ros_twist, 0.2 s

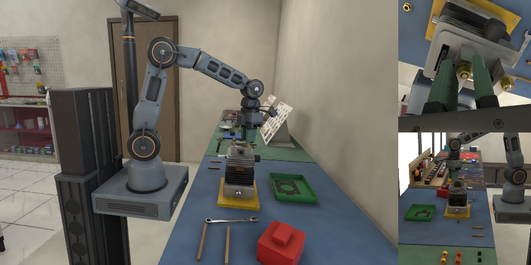R 433 121 229, 0 -1 -100, 56 -83 0, 20. Base. Camera 382 -715 456, -16 96 -25, 99 17 1

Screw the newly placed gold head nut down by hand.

twist: {linear: {x: 0.000, y: 0.001, z: -0.001}, angular: {x: 0.00, y: 0.00, z: 2.21}}
gripper: {position: 0.020}
cmd_vel: {linear: {x: 0.000, y: 0.000}, angular: {z: 0.00}}
